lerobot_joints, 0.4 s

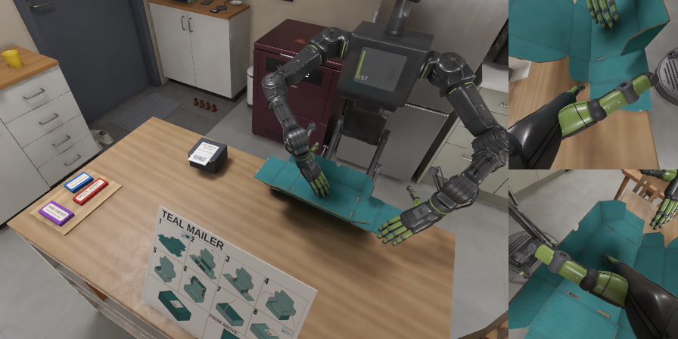R joints 70 24 -79 71 90 -81 -42, 489 -100 879, -18 -34 -92, -2 94 -34, 96, tips 123 19 41, 27 144 97, 5 155 101, -18 145 97, -38 123 85. L joints 62 44 -59 71 77 -79 -38, 544 306 900, -17 30 -94, -49 80 34, 96, tips 123 -19 41, 27 -143 97, 4 -153 102, -18 -145 98, -38 -123 85. Torso joints 459. Base. Camera 1264 99 1702, -62 -33 -71, -50 87 3
{"right_j1.pos": 69.7, "right_j2.pos": 23.8, "right_j3.pos": -78.6, "right_j4.pos": 71.0, "right_j5.pos": 90.0, "right_j6.pos": -80.8, "right_j7.pos": -42.4, "right_grip.pos": 100, "right_thumb_x.pos": 123.2, "right_thumb_y.pos": 19.0, "right_thumb_z.pos": 41.2, "right_index_x.pos": 26.6, "right_index_y.pos": 144.0, "right_index_z.pos": 96.6, "right_middle_x.pos": 5.4, "right_middle_y.pos": 154.5, "right_middle_z.pos": 101.0, "right_ring_x.pos": -18.0, "right_ring_y.pos": 145.0, "right_ring_z.pos": 96.9, "right_little_x.pos": -38.3, "right_little_y.pos": 123.1, "right_little_z.pos": 84.5, "left_j1.pos": 61.8, "left_j2.pos": 43.8, "left_j3.pos": -58.9, "left_j4.pos": 71.2, "left_j5.pos": 77.4, "left_j6.pos": -79.3, "left_j7.pos": -38.1, "left_grip.pos": 100, "left_thumb_x.pos": 123.3, "left_thumb_y.pos": -18.9, "left_thumb_z.pos": 41.1, "left_index_x.pos": 26.6, "left_index_y.pos": -143.2, "left_index_z.pos": 96.8, "left_middle_x.pos": 4.2, "left_middle_y.pos": -153.3, "left_middle_z.pos": 101.7, "left_ring_x.pos": -17.6, "left_ring_y.pos": -144.8, "left_ring_z.pos": 97.7, "left_little_x.pos": -38.0, "left_little_y.pos": -123.4, "left_little_z.pos": 84.7, "t1.pos": 458.7, "forward.pos": 0.0, "left.pos": 0.0, "turn_left.pos": 0.0}

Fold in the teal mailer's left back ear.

{"right_j1.pos": 70.0, "right_j2.pos": 22.7, "right_j3.pos": -80.3, "right_j4.pos": 70.3, "right_j5.pos": 88.7, "right_j6.pos": -82.2, "right_j7.pos": -41.3, "right_grip.pos": 100, "right_thumb_x.pos": 123.2, "right_thumb_y.pos": 19.0, "right_thumb_z.pos": 41.2, "right_index_x.pos": 26.5, "right_index_y.pos": 144.0, "right_index_z.pos": 96.6, "right_middle_x.pos": 2.6, "right_middle_y.pos": 144.3, "right_middle_z.pos": 110.8, "right_ring_x.pos": -17.6, "right_ring_y.pos": 145.3, "right_ring_z.pos": 96.8, "right_little_x.pos": -38.3, "right_little_y.pos": 123.0, "right_little_z.pos": 84.6, "left_j1.pos": 61.5, "left_j2.pos": 37.6, "left_j3.pos": -58.8, "left_j4.pos": 63.8, "left_j5.pos": 76.5, "left_j6.pos": -74.6, "left_j7.pos": -49.6, "left_grip.pos": 100, "left_thumb_x.pos": 123.8, "left_thumb_y.pos": -18.9, "left_thumb_z.pos": 41.2, "left_index_x.pos": 27.2, "left_index_y.pos": -143.5, "left_index_z.pos": 96.7, "left_middle_x.pos": 4.2, "left_middle_y.pos": -154.0, "left_middle_z.pos": 101.2, "left_ring_x.pos": -17.7, "left_ring_y.pos": -144.9, "left_ring_z.pos": 97.6, "left_little_x.pos": -38.0, "left_little_y.pos": -123.4, "left_little_z.pos": 84.7, "t1.pos": 458.5, "forward.pos": 0.0, "left.pos": 0.0, "turn_left.pos": 0.0}
